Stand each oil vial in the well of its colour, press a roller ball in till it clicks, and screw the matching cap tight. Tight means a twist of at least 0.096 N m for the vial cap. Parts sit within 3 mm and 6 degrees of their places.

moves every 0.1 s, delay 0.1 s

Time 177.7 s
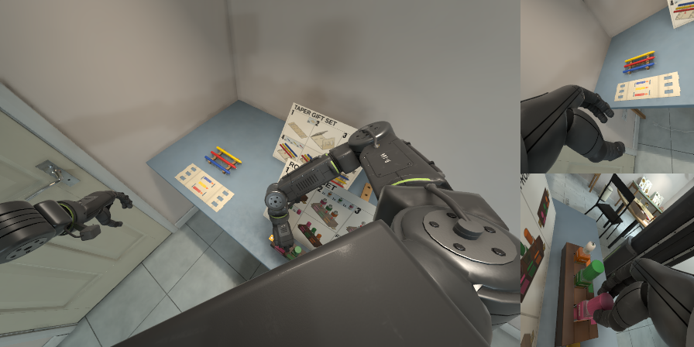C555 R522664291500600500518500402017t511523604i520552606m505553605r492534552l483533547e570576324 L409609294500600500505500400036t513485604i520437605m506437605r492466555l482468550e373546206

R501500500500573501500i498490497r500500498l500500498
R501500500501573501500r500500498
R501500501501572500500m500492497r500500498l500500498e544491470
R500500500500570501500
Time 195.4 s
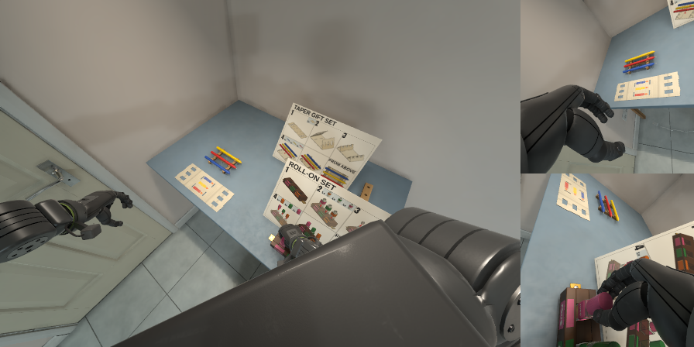C555 R523666292499600499475500597016t512524604i521553606m505552605r492534553l482533548e592606230 L408609294500600500505500400036t513485604i520437605m506437605r492466555l482468550e373546207

R500499498500546499500t504520493i497487496m500492497r500500498e437513461
R500500498500548499500t506522492i497486495m500490496r500500498l500500498
R500500498500546499500t508524491i497485494m500489495r500500498l500500498
R501500498500533499500t510523491r500500498
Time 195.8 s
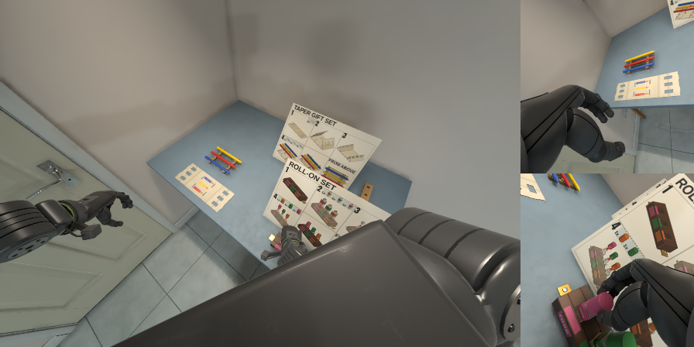C555 R523666292499600500524500597014t506526603i521552606m505553605r492534551l483533546e574610217 L409609294500600500505500400036t513485604i520437605m506437605r492466555l482468550e373546208

R501499498500519500500t513523492r500500498l500500498
Rt516522491m499487494r500500498l500501498
hold
Rt518522491r500501499
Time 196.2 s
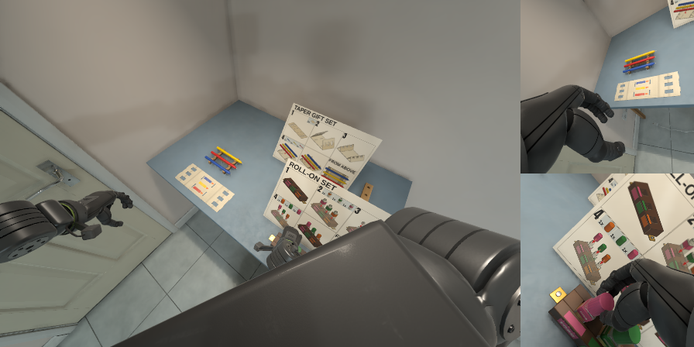C555 R523666292499600500545500589012t503527603i522550605m505553605r492534549l482534544e561611212 L409609294500600500505500400036t513485604i520437605m506437605r492466555l482468550e374546207

hold
Rt510511497i497493497m500493497
Rt499500500i500499500m501500500r500499500
Rt499499500i499500500m500501500
Rt500498500i500501500m500502500
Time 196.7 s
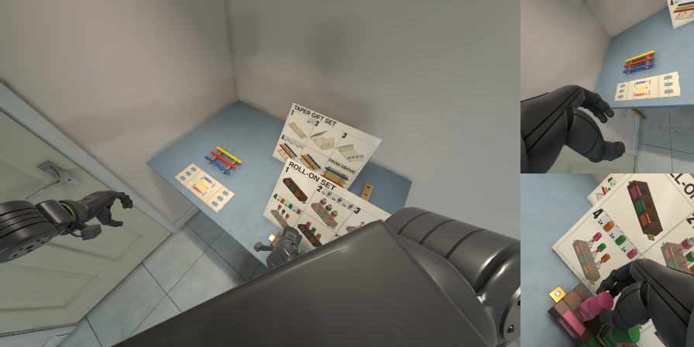C555 R523666292499600500545500589013t504527603i522552605m505553605r492534548l482534543e561611212 L409609294500600500505500400036t513485604i520437605m506437605r492466555l482468550e373546207

Rt501498500m500502500
Rt501497500i500502500m500502500
R502494500t504491501i500509499m500508500r500500502l500500502
R502483500t506491501i498513499m500509500r500501504l500499503
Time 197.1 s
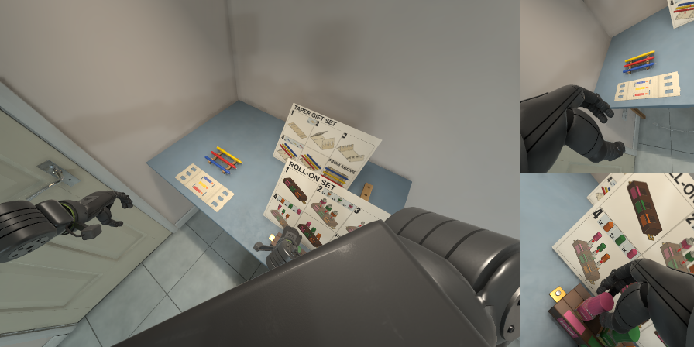C555 R523666292499600500546500589018t503524603i522554606m505556605r492534548l482534543e561611213 L409609294500600500505500400036t513485604i520437605m506437605r492466555l482468550e373546208

R501474500t507493501i498509500m500506500r500500504l501498503e501499498
R501470500t505497501i498503500r500499503l500499504
R501475500t504499501r500499502
Rr500500502
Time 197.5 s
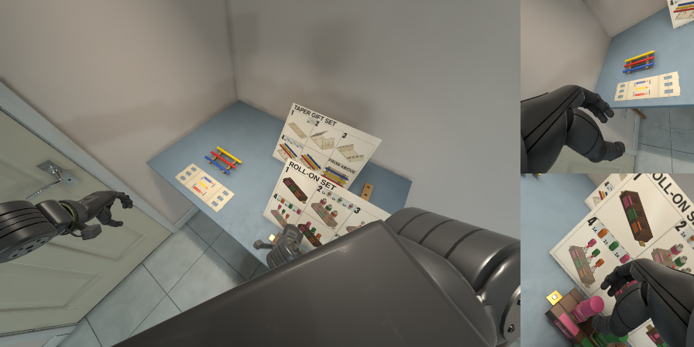C555 R523659292499600500546500589037t510515604i521565605m505564605r492533552l482532547e561611212 L409609294500600500505500400036t513485604i520437605m506437605r492466555l482468550e373546208

Rl500500502
hold
Rr499501502
hold
hold
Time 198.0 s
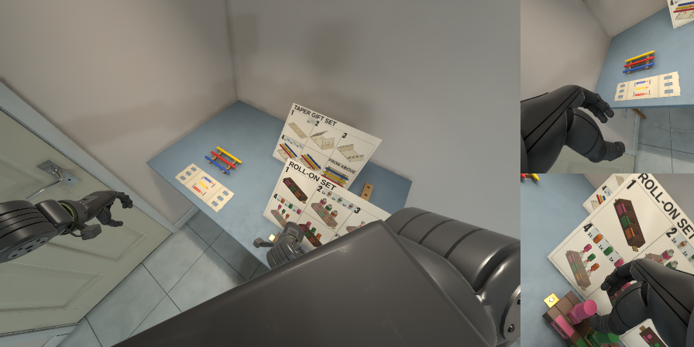C555 R523655292500600500546500589036t512515605i520564605m505564605r492534554l482533550e560611211 L409609294500600500505500400036t513485604i520437605m506437605r492466555l482468550e373546208

hold
R502500500
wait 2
R503497500500495500500t500498500i500502500m500501500
R503495501500489501500
R505495501500483502500i500501500
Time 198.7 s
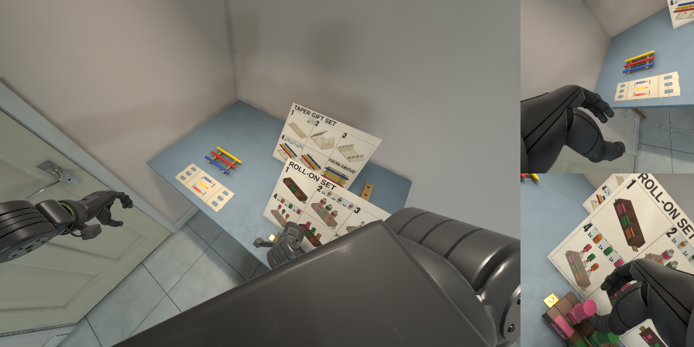C555 R523655292500600500545500589037t512515605i520564605m505564605r491534556l482533550e561610212 L409609294500600500505500400036t513485604i520437605m506437605r492466555l482468550e373546208

R506498502500479503500m500501500
R508500503500477504500
R508503504500475504500
R508504505500475505500e552489525
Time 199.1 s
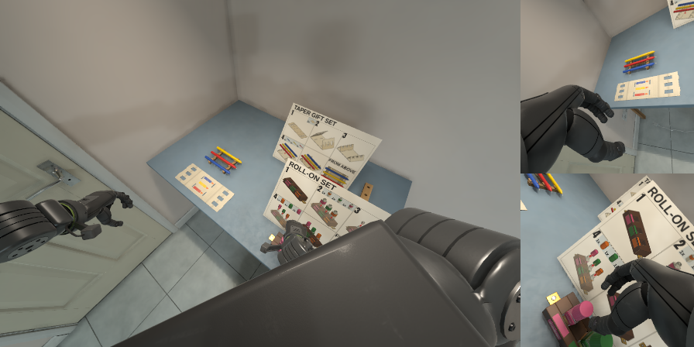C555 R524654293497600499525501597039t512513605i520565605m505566605r491534556l482533550e572609214 L409609294500600500505500400036t513485604i520437605m506437605r492466555l482468550e373546208

R507506506500475505500e552487530
R507506507499475505500
R507506508499475506500
R506504509499475506500
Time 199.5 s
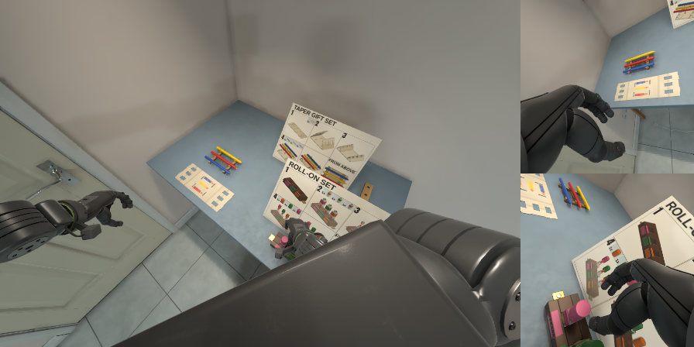C555 R526656295493600498497502600040t512513605i520565605m505566605r491534556l482533550e588605223 L409609294500600500505500400036t513485604i520437605m506437605r492466555l482468550e373546208

R505503510499476506500
R504501511499476506500
R503500512499476506500
R501497513499475506500
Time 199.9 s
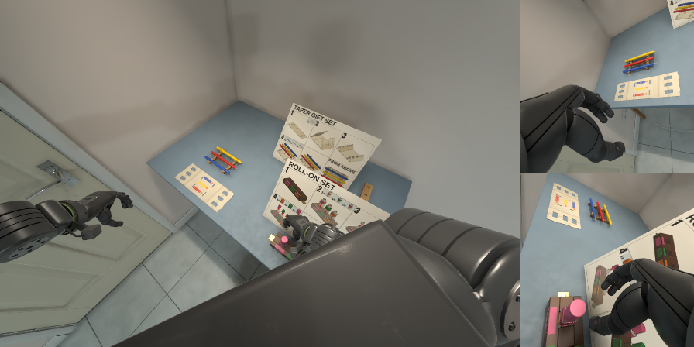C555 R527657298488599494469502595040t512513605i520565605m505566605r491534556l482533550e602599237 L408609294500600500505500400036t513485604i520437605m506437605r492466555l482468550e373546208

R499495515499475506500
R497491517499476507500
R496487519499476507500
R494482521500476507500
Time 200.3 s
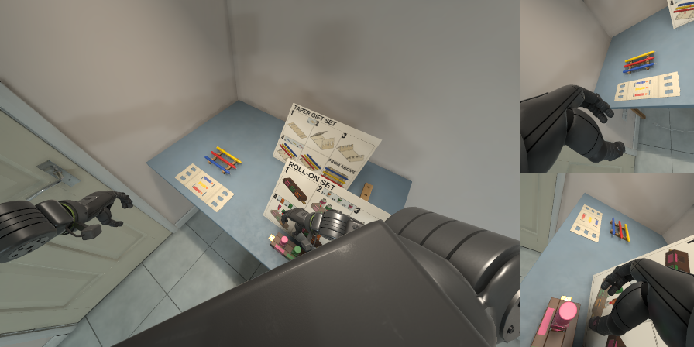C555 R526656302484598489444500583040t512513605i520565605m505566605r491534556l482533550e611591256 L408609294500600500505500400036t513485604i520437605m506437605r492466555l482468550e373546207

R493478522500476507500
R492473524500476508500
R493469525500476508500
R496464528500476508500
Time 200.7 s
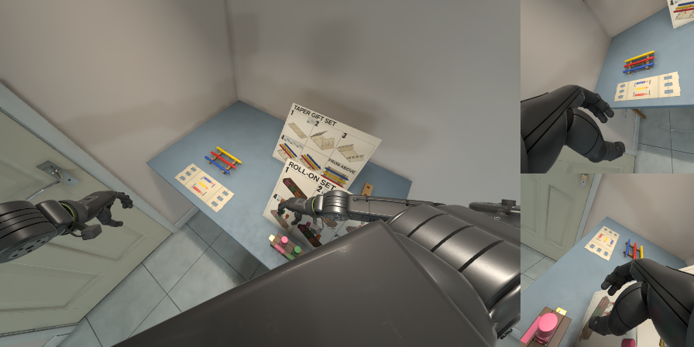C555 R524650309480596483423495564040t512513605i520565605m505566605r491534556l482533550e615578278 L408609294500600500505500400036t513485604i520437605m506437605r492466555l482468550e373546207

R498460530501477507500
R501454532501477507500
R505449532502476507500
R514445531502475506500
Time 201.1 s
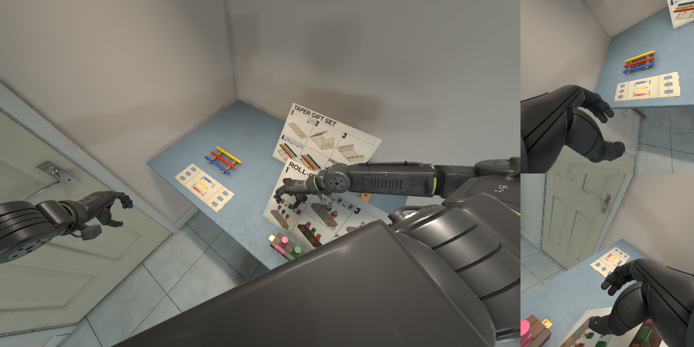C555 R523638318479595478410489542040t512513605i520565605m505566605r491534556l482533550e614566290 L409609294500600500505500400036t513485604i520437605m506437605r492466555l482468550e373546207

R524443530503476505500
R536445526504478502500
R546450522505480500500
R555458518507483498500
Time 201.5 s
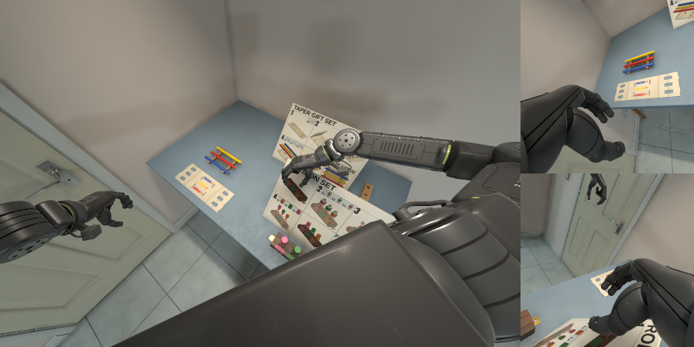C555 R529620328480595476403484516040t512513605i520565605m505566605r491534556l482533550e614559292 L409609294500600500505500400036t513485604i520437605m506437605r492466555l482468550e373546207

R561467515508484496500
R566479512509485495500
R569491510509486494500
R569508508509487494500
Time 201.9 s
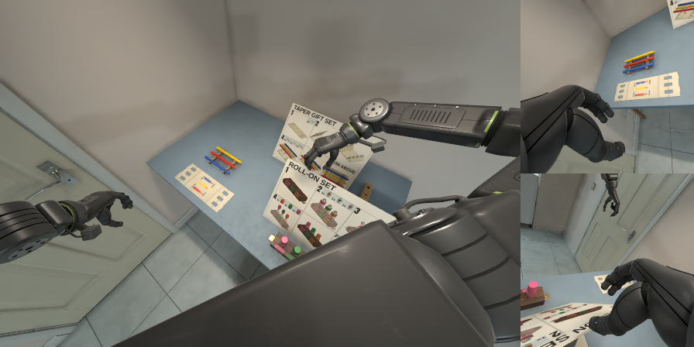C555 R548609335487597482401486497040t512513605i520565605m505566605r491534556l482533550e615541290 L409609294500600500505500400036t513485604i520437605m506437605r492466555l482468550e373546207

R566523506509487494500
R559540504508488494500
R551552502507488495500
R541561500506490496500
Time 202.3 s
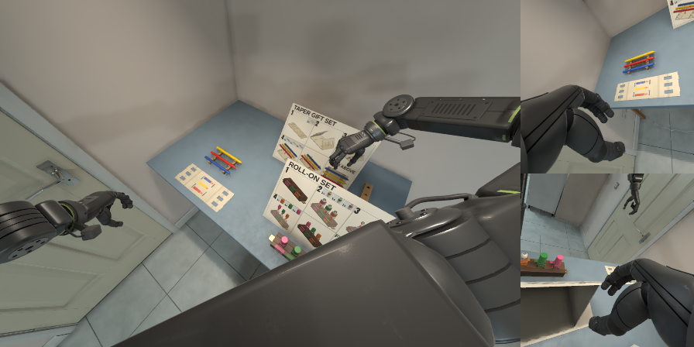C555 R570613338494599491402492481040t512513605i520565605m505566605r491534556l482533550e615537288 L409609294500600500505500400036t513485604i520437605m506437605r492466555l482468550e373546207

R533567499505491496500
R525571498504491497500
R520573497503492497500
R514575497503493497500
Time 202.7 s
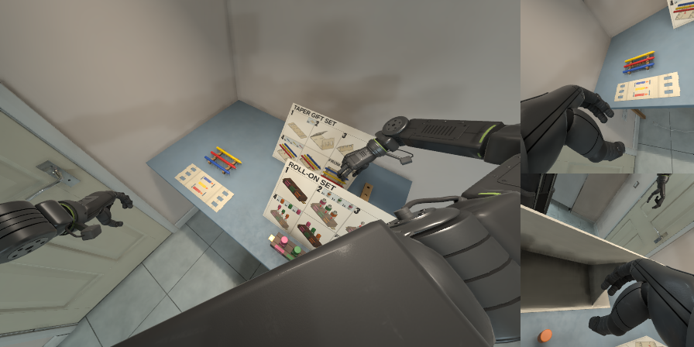C555 R582634340497600497404497471040t512513605i520565605m505566605r491534556l482533550e615550290 L408609294500600500505500400036t513485604i520437605m506437605r492466555l482468550e373546207

R511575497502493498500
R507572497502494498500
R504567496501495498500
R501555496500496498500
